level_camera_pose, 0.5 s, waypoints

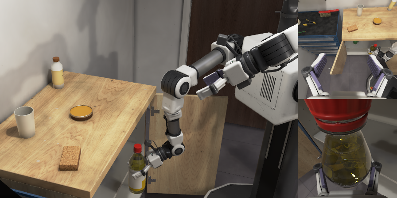R -38 1082 1273, -86 44 -26, -29 -1 96, 72. L 162 478 911, -76 62 18, 30 9 95, 96. Camera 1745, 2 49 87, 100 -3 0
R491771568414544474471499596072 L540620478424562518530509595096

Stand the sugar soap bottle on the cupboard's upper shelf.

R462777581411544513514500599066
